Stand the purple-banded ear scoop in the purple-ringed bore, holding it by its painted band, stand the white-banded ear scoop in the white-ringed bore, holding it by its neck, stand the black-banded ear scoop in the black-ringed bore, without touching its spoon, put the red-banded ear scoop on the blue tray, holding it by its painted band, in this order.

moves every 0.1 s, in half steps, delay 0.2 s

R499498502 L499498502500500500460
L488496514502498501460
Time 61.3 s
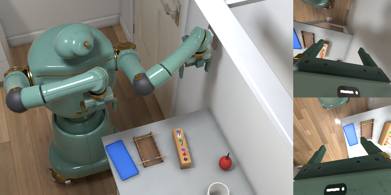C553 R467844487500600500594500533110e398802472 L565845543500600499594500534110e511815504

L471492532506494501460
L450486555512490502460
L431480574519486503461
L426476587520484504500
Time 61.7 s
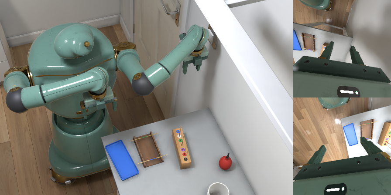C553 R467843488499600500594500534110e398802472 L562844546499600501593500536052e510815504

L431474595521482507500
L440472599522480510500
L443470603522478510500
L441466602521476511500
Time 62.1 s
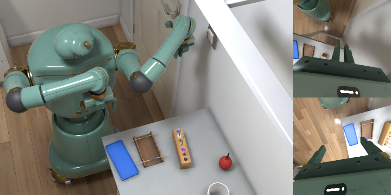C553 R467843487500600500594500533110e398802472 L546839566495599516588497547013e508813504

L437460600522476514500e543478530
L434456594524474515500e540478531
L428454579521472516500
R500500500 L420454564520470518500
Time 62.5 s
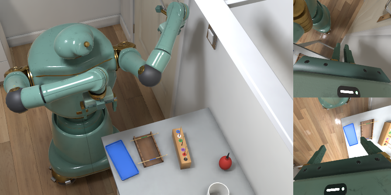C553 R467843488500600500594500533110e398802472 L536833585485595527581496559013e516808509

L417456549517468518500
L414460529516466517500
L408460514515466519500
L411464493511464517500
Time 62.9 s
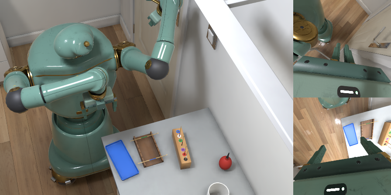C553 R467844487500600500594500533110e398802472 L519824599468588534567495574013e523804515

L415466473509462516500e510510498
L422468456508462515500e508516493
L427470445506462514500
L435476436502462513500
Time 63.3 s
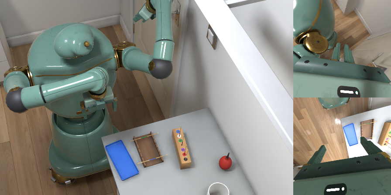C553 R467844487500600500594500533110e398802472 L499815596447580529543495590013e527805517

L442478426501460512500
L452482415502460510500
L463486408501460507500
L479494400501458503500e528540499
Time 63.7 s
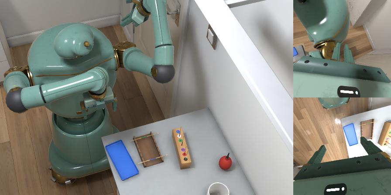C553 R467844487500600500594500533110e398802472 L487811584436575517521496598013e530810516

L494502397501458498500
L505512394498460495500
L515520395498460490500
L521528398500462484500e578546562
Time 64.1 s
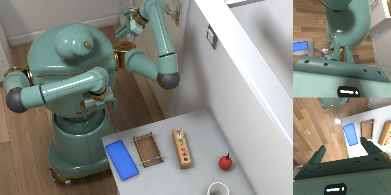C553 R467844487500600500594500533110e398802472 L482810561433574497489494599013e536819515

L523536401501466478500e586534589
L524542409499472472500e572516591
L521546418499478468500e543496568
L516548427498482465500e525480554
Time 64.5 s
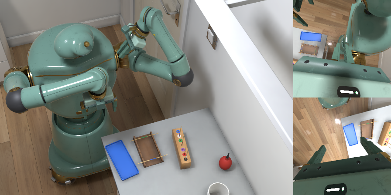C553 R467844487500600500594500533110e398802472 L485815541444581483467496594013e551829527

L515550438499486463500e513474539
L520552445500490462500
L526552451500494462500e502472526
L538558455503498461500e505476530
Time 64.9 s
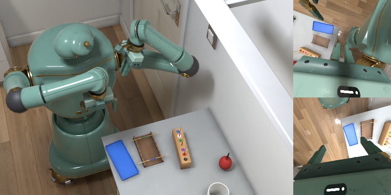C553 R467843487500600500594500533110e398802472 L490827524471593478455507589013e558827538

L551562459505500462500e506484531
L562566465506502463500e510492532
L571568470511502463500e508492532
L576568473515502463500e507486533
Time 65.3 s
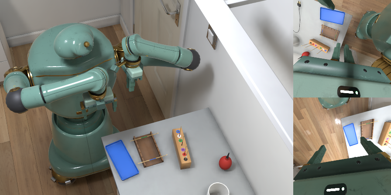C553 R467844487500600500594500533110e398802472 L497838515496598480457516589013e559822544

L578570474517504464500e503488524
L578568474518504467500
L575568470520504467500e497490501
L569566469521506468500e490486485
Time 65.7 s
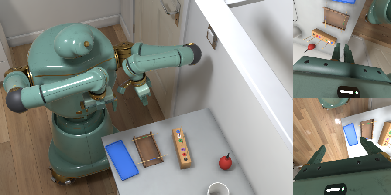C553 R467844487500600500594500533110e398802472 L514855508524597492465516592013e560820550

L564568466522508467500e482482470
L558570463522510467500e479484459
L550566466520512467500
L536548476515510476500
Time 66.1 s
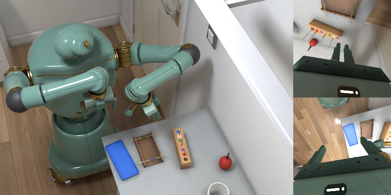C553 R467843488500600500594500533110e398802472 L527868502543590505471509595013e558818547

hold
L503502499499502497500
hold
hold
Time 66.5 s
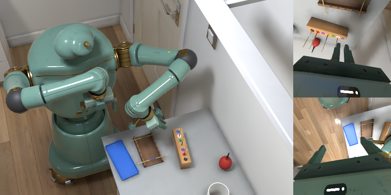C553 R467844487500600500594500533110e398802472 L535878497558581511478502598013e554817539

L503504499
L505512498501500498500
L514524496502500496500
L523538494503502495500
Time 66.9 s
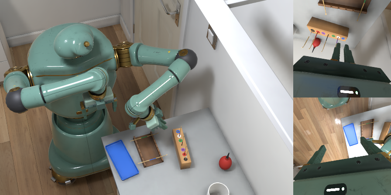C553 R467844487500600500594500533110e398802472 L535879497558581511478503598013e555817539

L530550491504504493500
L532554490505504491500
L534546496504504493500
L534530500
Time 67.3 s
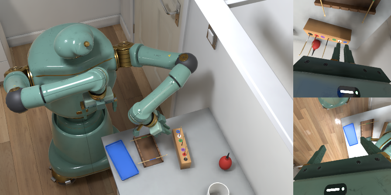C553 R467844487500600500594500533110e398802472 L540888495562578512480501598013e555821537

L532516504
L528506506
L527502505
L522500505499500497500
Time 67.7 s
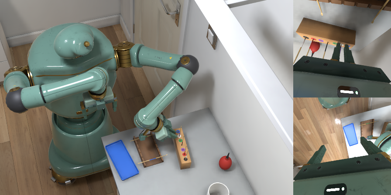C553 R467844487500600500594500533110e398802472 L548894495563576512481500598013e557825538

L513500505
L504498502500500500500
L500498500
hold
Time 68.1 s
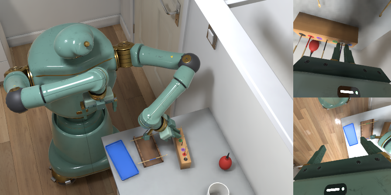C553 R467844487500600500594500533110e398802472 L551895495564576512481501598013e559826541

L499500502500500500487
hold
hold
L500492500
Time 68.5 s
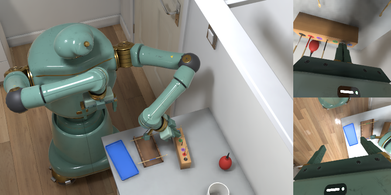C553 R467844487500600500594500533110e398802472 L552894495564576512481500598001e559826541

L500484500
L499470502
L499456502
L499444502
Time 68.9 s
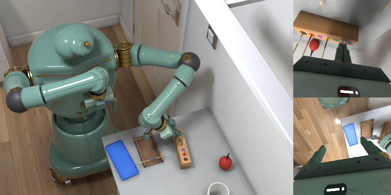C553 R467844487500600500594500533110e398802472 L552892495564576512481500598001e559825542

L498442499
L485450494
L465462486
L468480462
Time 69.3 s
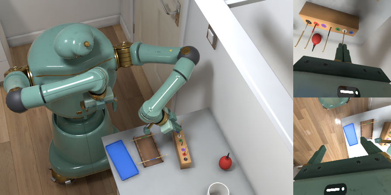C553 R467844487500600500594500533110e398802472 L551881495564576512481501598001e558819545

L490498434e476508447
L515508422
L530510432
L533506459
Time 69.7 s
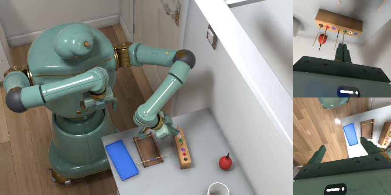C553 R467843487500600500594500533110e398802472 L547878485564576513481500598001e553816537

L532500487
L522498501
L510498503
hold
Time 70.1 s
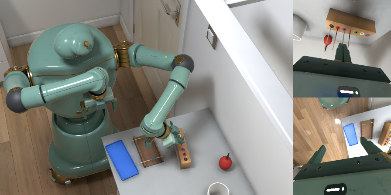C553 R467844487500600500594500533110e398802472 L553879477564576512481500598001e551818532

hold
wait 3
L499496502
hold
hold
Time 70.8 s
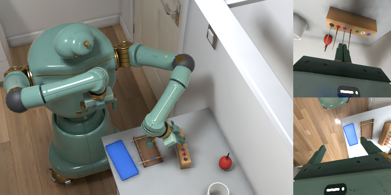C553 R467844487500600500594500533110e398802472 L554879478564576512481500598001e552818533

L499502502
L500510500
L500516500
L504514502
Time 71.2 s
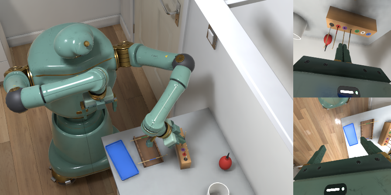C553 R467844487500600500594500533110e398802472 L554879478564576512481500598001e552818533

L505510503
L504510502
L502516501
L499526502
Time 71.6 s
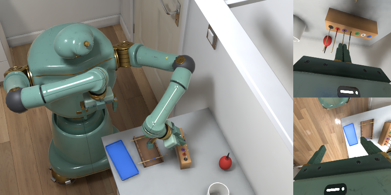C553 R467844487500600500594500533110e398802472 L555882478564576512481500598001e552820533

L497534501
L497536501
L499536502
L499528502
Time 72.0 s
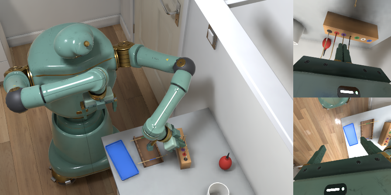C553 R467844487500600500594500533110e398802472 L555888478564576512481500598001e553823532

L500518500
L500508500
hold
hold
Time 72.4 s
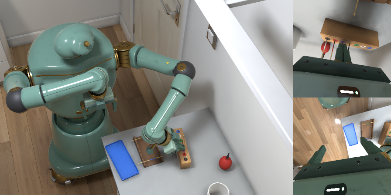C553 R467844487500600500594500533110e398802472 L555894478564576512481500598001e553827530

L499498502500500500512
hold
hold
hold
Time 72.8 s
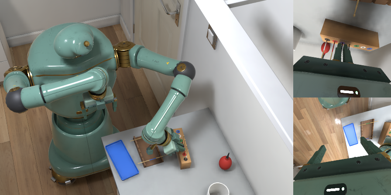C553 R467844487500600500594500533110e398802472 L555894478564576512481500598013e553827530

hold
L496498500
L488498498
L477498497
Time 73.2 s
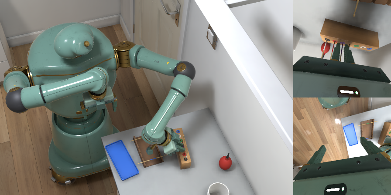C553 R467844487500600500594500533110e398802472 L555894478564576512481500598013e553827530

L470494493
L469480481
L477464467499500502500
L491448454498500504500
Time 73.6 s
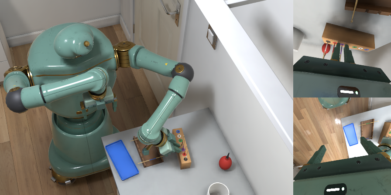C553 R467844487500600500594500533110e398802472 L550893476564576512481500598013e551826528

L506440451499500506500e479480484
L518452462e492488498
L527472480499502502500
L529488493
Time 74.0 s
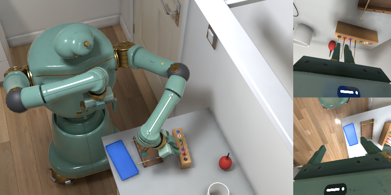C553 R467844487500600500594500533110e398802472 L548884468562578512481500598013e546822524

L526496503
L521500507
L518500505
hold
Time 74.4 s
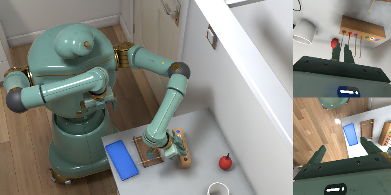C553 R467844487500600500594500533110e398802472 L554881465561578511482500598013e547822525

L502500501
hold
hold
L499498502500500500487
hold
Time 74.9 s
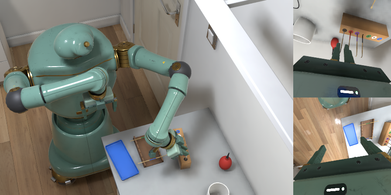C553 R467844487500600500594500533110e398802472 L556881466561578511482500598013e548822526

hold
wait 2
L499490502
L499478502
L499462502
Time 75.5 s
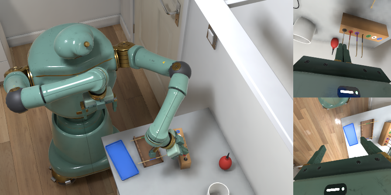C553 R467844487500600500594500533110e398802472 L556881466561578511482500598001e548822526

L499450502
L499444502
L495444502
L477454501
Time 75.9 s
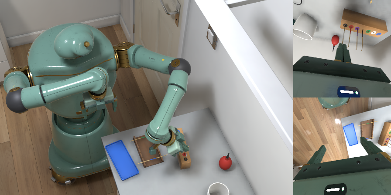C553 R467844487500600500594500533110e398802472 L556874466561578511482500598001e547818527

L457466509
L456484540
L469498574
L479508598499498502500e540498560
